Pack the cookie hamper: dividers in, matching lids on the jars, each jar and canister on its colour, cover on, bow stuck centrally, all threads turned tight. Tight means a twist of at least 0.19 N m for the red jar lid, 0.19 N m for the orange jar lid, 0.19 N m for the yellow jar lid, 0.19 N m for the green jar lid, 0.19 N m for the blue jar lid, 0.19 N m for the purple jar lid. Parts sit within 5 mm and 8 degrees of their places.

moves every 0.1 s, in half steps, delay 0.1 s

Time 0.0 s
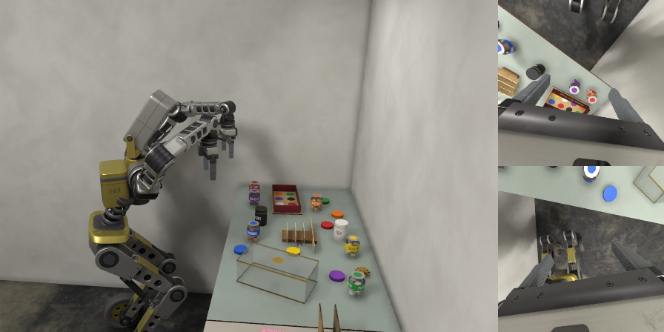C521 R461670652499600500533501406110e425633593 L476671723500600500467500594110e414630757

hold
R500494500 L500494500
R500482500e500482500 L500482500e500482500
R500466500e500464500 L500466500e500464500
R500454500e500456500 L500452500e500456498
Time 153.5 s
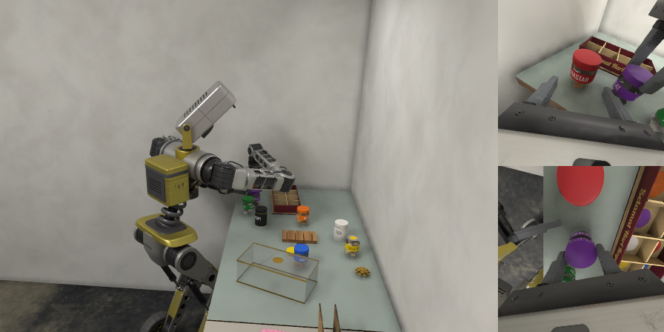C521 R509725735500600500597500525055e539683670 L495732757589534531533500406084e399682785

R500512498500610500500e502496498
R500512498500608500500e501506496
R500512498500608502500e496516497
R498512498500610502500e503502494
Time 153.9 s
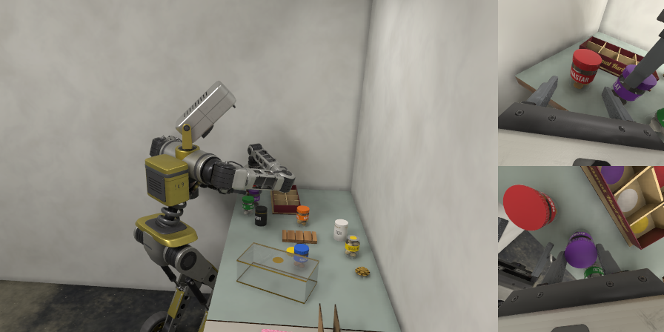C521 R509725735500600500585500447055e539683670 L494732757589534531533500406084e399682785

R498512498500610500500e503498496
R498512498500610502500e499510496
R498512498502608502500e497518495
R498512500502596500500e503502496
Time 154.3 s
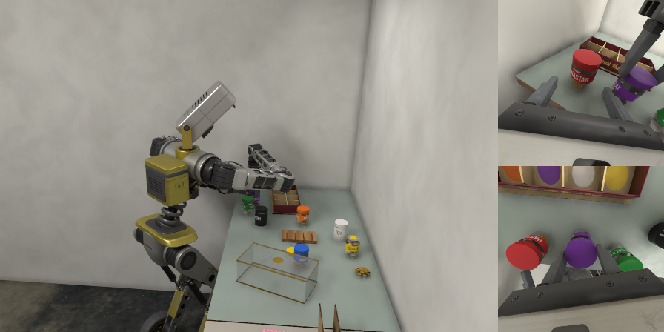C521 R509725735500600500519500402055e539683671 L495732757589534531533500406084e399682785

R498512500502578500500e505494497
R500512500502546502500
R498512500502518502500
hold
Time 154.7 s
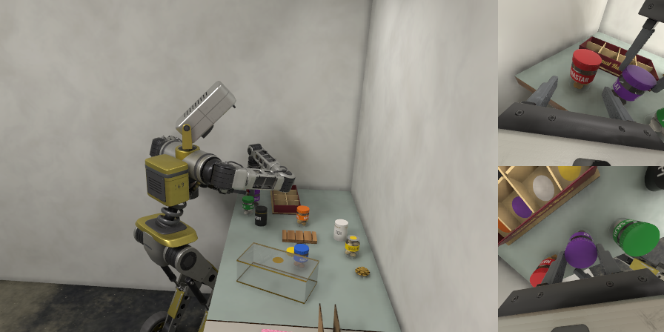C521 R509725735500600500465500406055e539682670 L495732757589534531533500406084e399682785

hold
R498500500500498500500
R498486500500492500500 L500500498
R498462500502474500500e506472503 L495500489500502500500
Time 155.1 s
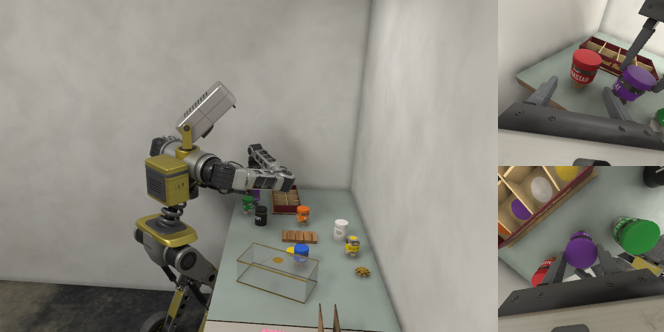C521 R509725735500600499464499407055e539683671 L495732757589535531533500406084e399682785

R498446500500452500500e512446502 L491500475500506498500
R496456499500428500500e507450507 L484500453500510498500
R494472501500408500500e504472503 L477500434500514500500
R492486501500398500500e499484506 L474500424500518500500
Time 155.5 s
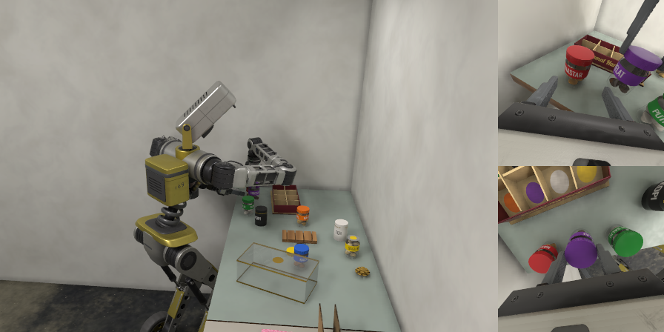C521 R508717735500600500498500400055e541674671 L493732751590534527529500404084e399683785

R492494501500396500500 L476502426500518500500
R492500501498396500500 L482502445500512500500
R494500501498396500500 L489500466500508500500
R494500503500394500500 L496500483
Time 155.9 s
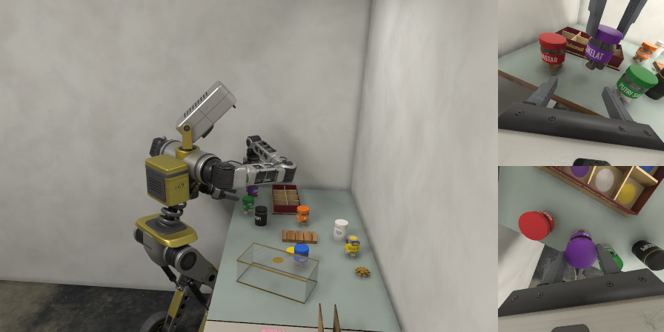C521 R507715735499600500569500427055e541672672 L488732737593534517518500402084e400687783

R494500503500394500500
R492500501500394498500 L500500500
R492500501500396498500e500490502
R494500501500396500500e500490502
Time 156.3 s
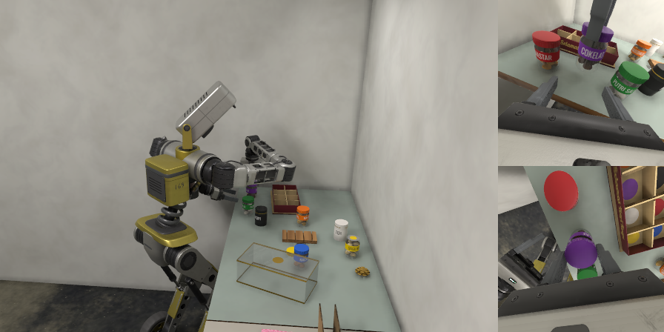C521 R505715735500600500600500499055e540671673 L487732734593534515516500401084e400688783

R494500501500394500500
R492500501500394500500
R492498501500394500500
R494498501500394500500
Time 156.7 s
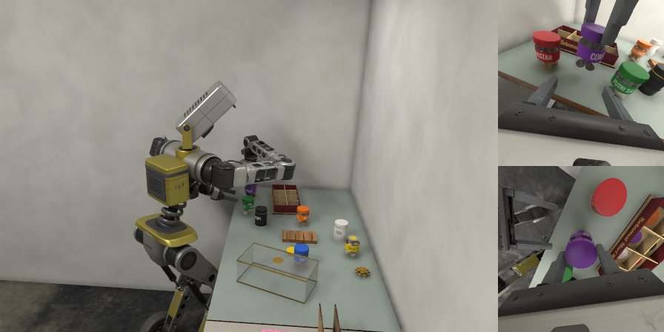C521 R503715736500600500571500570055e540670674 L487732734593534515516500401084e400688783

R494500501500394500500
R492500501500394498500e497492506
R492500501500394498500e497490506
R492500501500396500500e497490506
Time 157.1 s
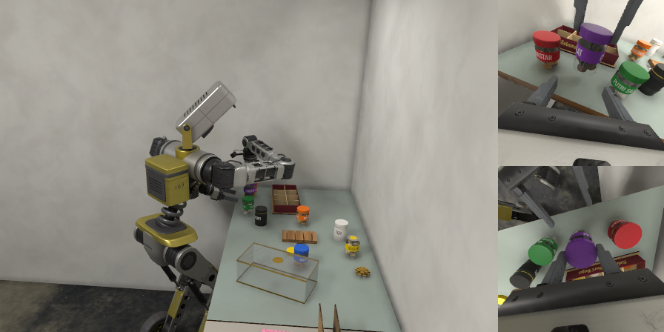C521 R502715736500600500499500600055e539669675 L487732734593534515516500401084e400688783

R494500503500396500500
R494498503500394500500
R494500501500394500500
R494510499500398500500
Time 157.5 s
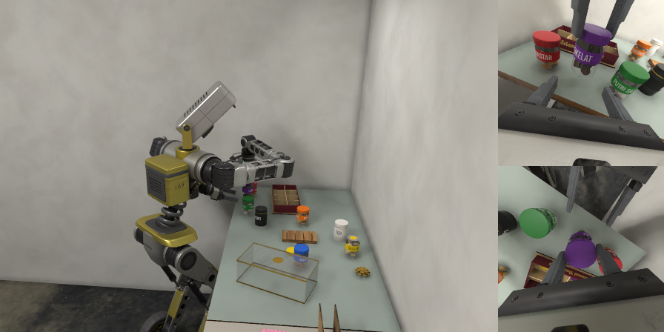C521 R500715736500600500428500569055e539668675 L487732734593534515516500401084e400688783

R494524501500406500500 L502502500
R494538501500428498500 L510504501
R496544501500450498500 L522508503e524498501
R498536500500474500500 L534512505
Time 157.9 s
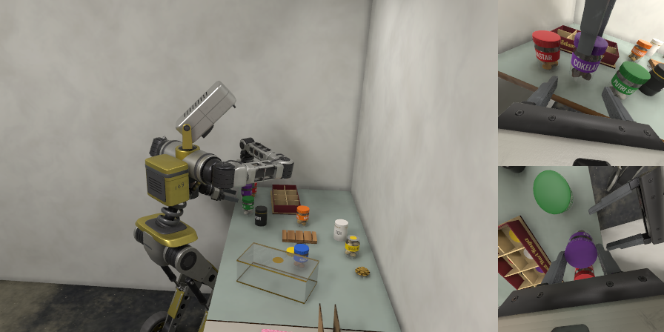C521 R499720736500600500400500508055e538670676 L488732735593534515516500401084e401688783

R500522500 L542514506
R500510500500498500500 L542516506
L539514508
R500500500500500500500 L529512506
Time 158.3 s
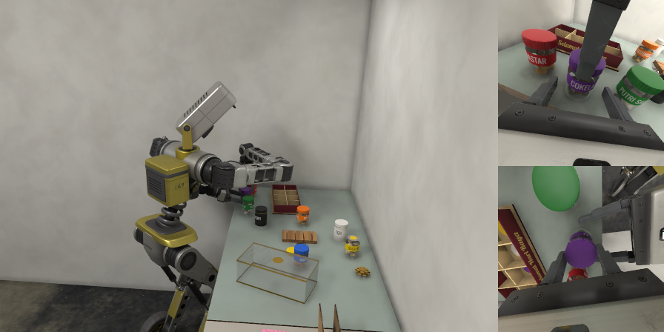C521 R499725736500600500400500496055e538673676 L496735736593534515516500401084e408688782

L520508503
hold
L502500500500500500460
L500500500500500500460
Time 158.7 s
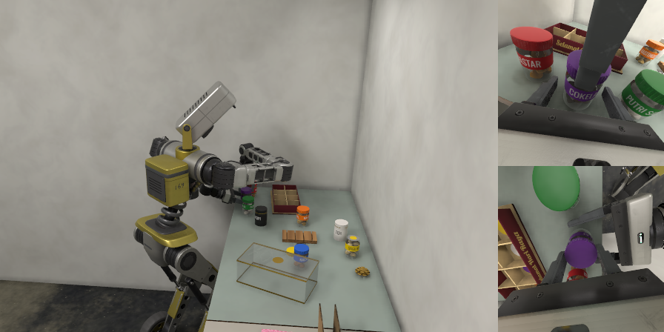C521 R499725736500600500400500496055e538673676 L501737737593534515516500401084e411689782

L500500500500500500460
L500500500500500500490
R500500500 L500500500500500500490
L500500500500500500490
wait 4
R500500500500532500500e500498500
R500500500500564500500
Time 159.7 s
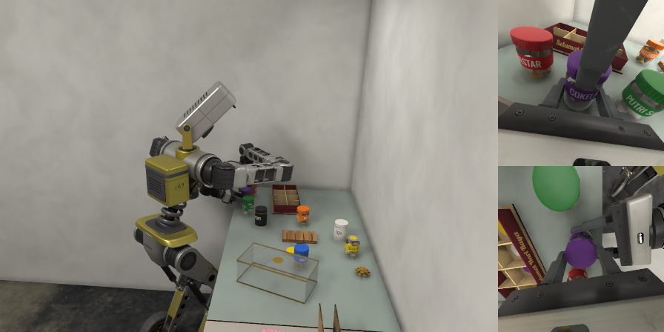C521 R499725736500600500400500496055e538673676 L501737737593534515516500401055e411689782

R500500500500586500500
R500500500500600500500
R500500500500606500500e500506498
R500500500500608500500
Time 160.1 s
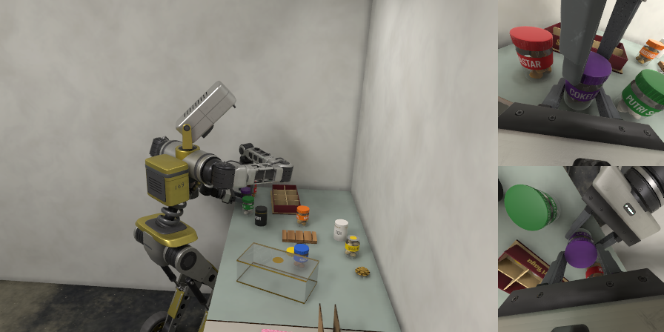C521 R499725736500600500416500554055e538674676 L501737737593534515516500401055e411689782

R500500500500608500500
R500500500500606500500
R500500500500606500500e500506498
R500502500500608500500
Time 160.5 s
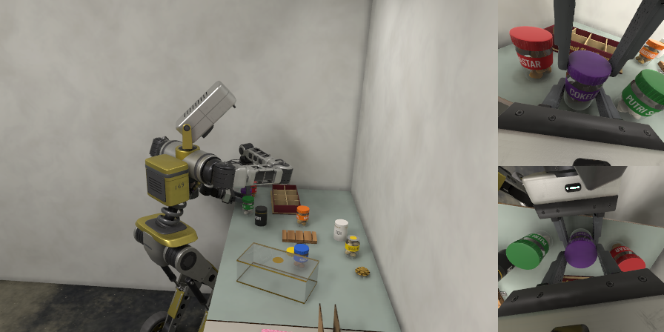C521 R499726736500600500481500598055e537676676 L501737737593534515516500401055e411689782

R500500500500608500500
R500500500500606500500
R500500500502606500500
R500502500502608500500e498510498
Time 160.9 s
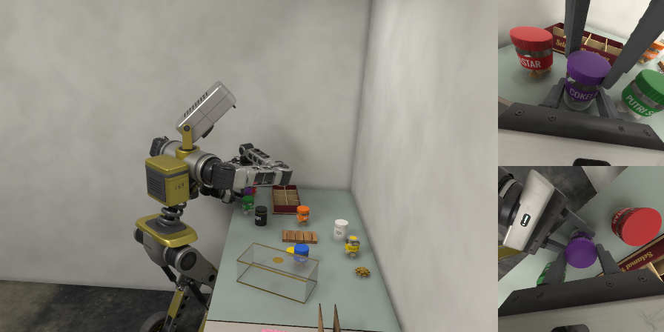C521 R499726737500600500558500582055e537678676 L501737737593534515516500401055e411689782

R500502498500608502500
R500502500500606502500
R500502500500606500500
R500502500500608500500
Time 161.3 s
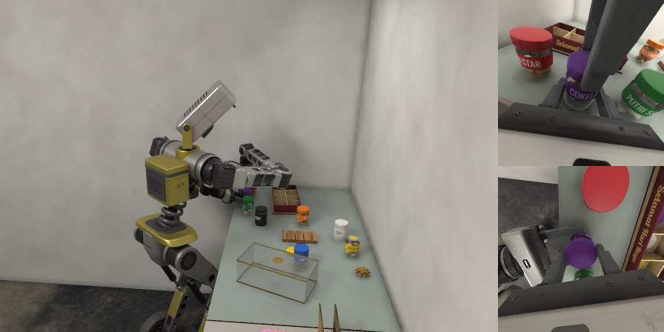C521 R499726737500600500599500515055e536681676 L501737737593534515516500401055e411689782

R500502498502608500500e498512498
R500502500502606500500e504492499
R500502500500606500500e504490499
R500502500500606500500
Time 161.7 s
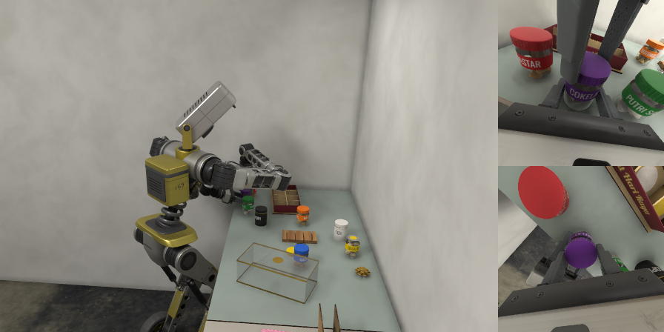C521 R499726736500600500579500439055e536683676 L501737737593534515516500401055e411689782

R500502500500594500500
R500502500502578500500e500504498
R500502500502548500500
hold
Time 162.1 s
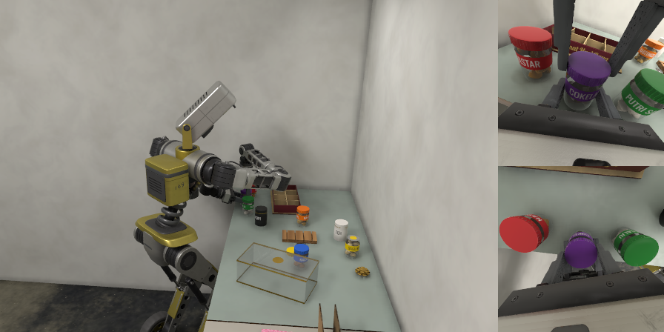C521 R498726736500600500524500403056e535683676 L501737737593534513514500401055e411689782

hold
hold
R502502500500506500517 L500498502500494500529
hold
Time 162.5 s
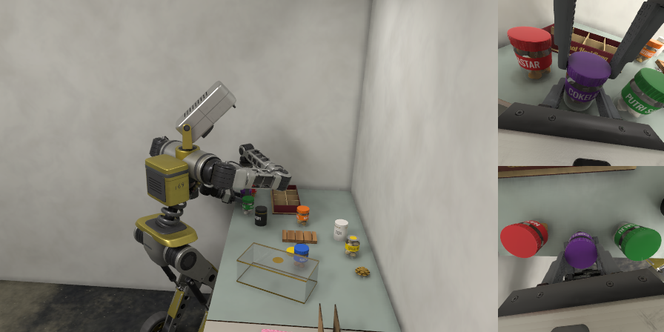C521 R498726736500600500517500402055e536683676 L501737737593534513514500401055e410688782

hold
hold
R498492500 L494498499
R500482500 L482494497
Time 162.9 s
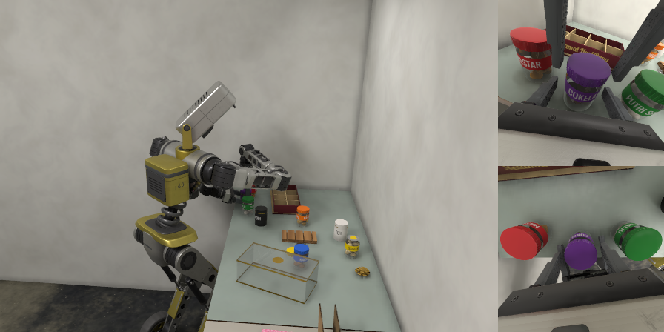C521 R499726736500600500515500401072e536683675 L501737737593534515516500401084e411689782

R503468494e510468499 L464488495
R509458481500496500500e522452487 L445480490
R518460458500490500500e533458464 L443480490
R530474430500484500500e543460439 L456486494
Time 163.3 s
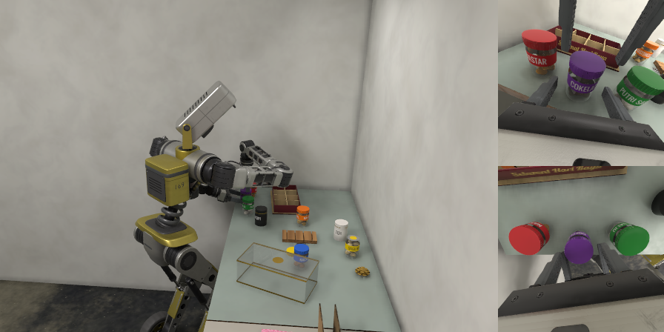C521 R500720735500600500516500401072e538677674 L493734736593534515516500401084e405688783

R541488409500480500500e549472412 L477492495
R547496396500476500500 L490496497
R548500390498474502500 L498500500
R548502388498474500500
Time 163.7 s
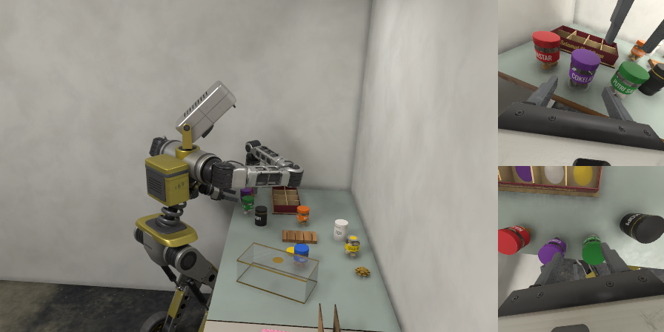C521 R508716716500600501530501405072e548672656 L487732734593534515516500401084e400687783

R548500386498474500500
R550500386498474500500
R550502388498474500500
R550502388498474500500
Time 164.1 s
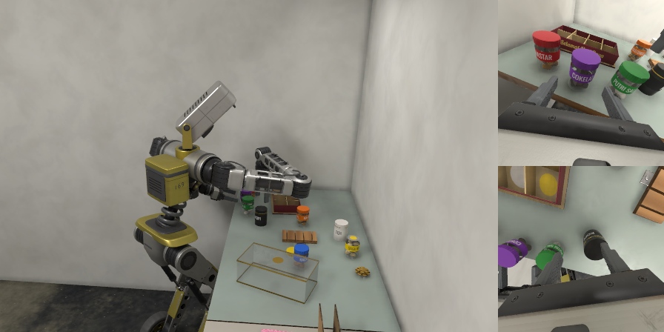C521 R519716692500600501548501412072e551671627 L487732734593534515516500401084e400687783

R548500388498474500500
R548500386498474500500
R550500388498474500500
R550502388498474500500
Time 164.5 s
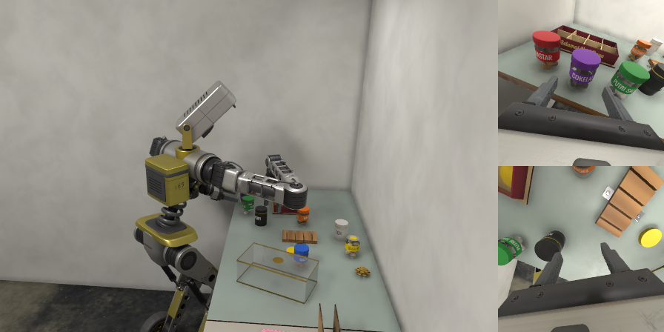C521 R529716667499600501564501423072e542667596 L487732734593534515516500401084e400687783

R550506388498474500500
R548512388498474500500
R546526391498474500500e410472437
R542542401498476500500
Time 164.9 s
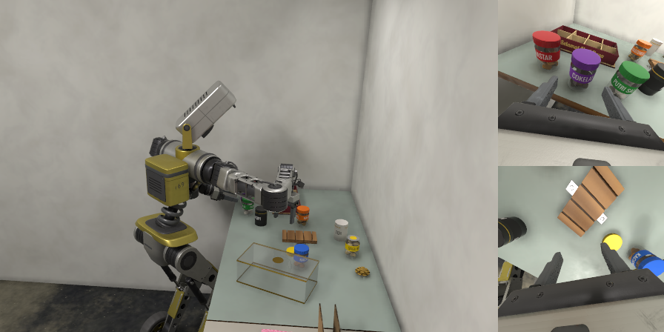C521 R540718643499600500578501437072e521658573 L487732734593534515516500401084e400687783

R535544422500482500500
R524536447500488500500
R512524471498492498500
R506510489
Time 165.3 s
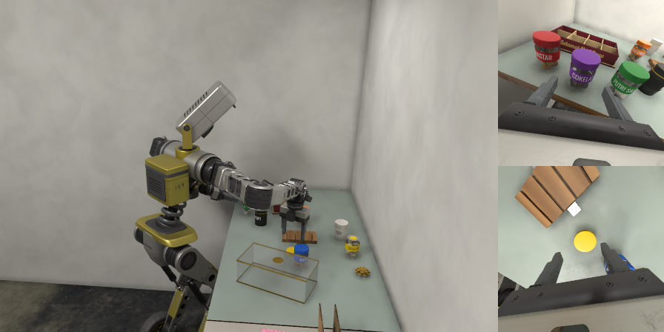C521 R548726625499600501586501448072e510654567 L487732734593534515516500401084e400687783

hold
hold
hold
hold
R498518502
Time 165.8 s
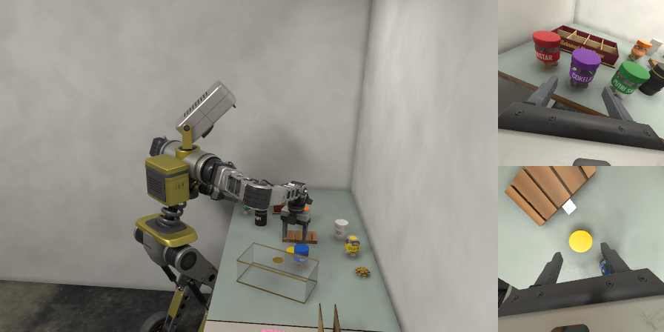C521 R549728624500600500586500450072e509653566 L487732734593534515516500401084e400687783

R498540502
R500560500
R500568500
R498552500
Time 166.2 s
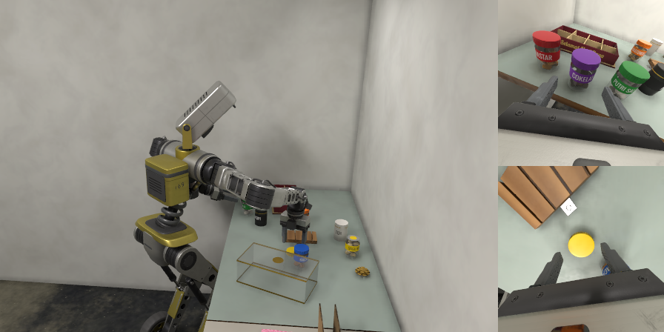C521 R549735624500600500586500450072e512654568 L487732734593534515516500401084e400687783

R500528500
hold
R500502500500500500460
R500500500502500500460
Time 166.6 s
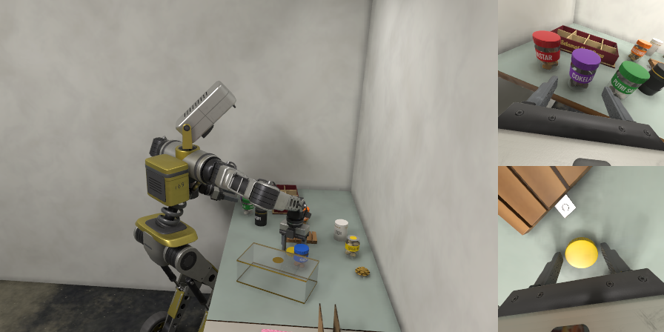C521 R548743624500600500586500450072e515655569 L487732734593534515516500401084e400687783

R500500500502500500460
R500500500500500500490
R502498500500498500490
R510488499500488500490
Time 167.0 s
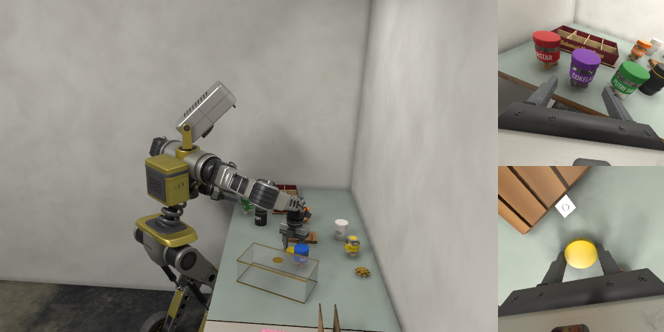C521 R548743624500600500586500450055e515655569 L487732734593534515516500401084e400687783

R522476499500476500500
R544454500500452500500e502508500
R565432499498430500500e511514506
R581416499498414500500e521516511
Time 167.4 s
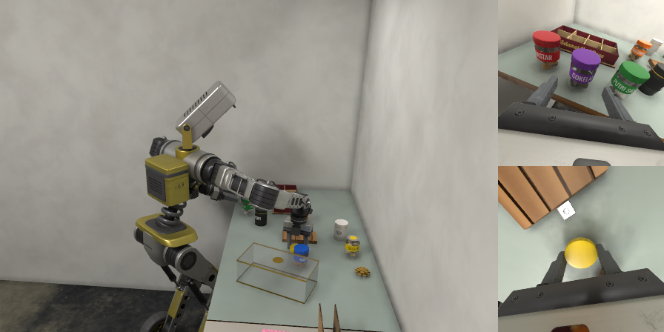C521 R554737624500600501595500469055e515655569 L487732734593534515516500401084e400687783

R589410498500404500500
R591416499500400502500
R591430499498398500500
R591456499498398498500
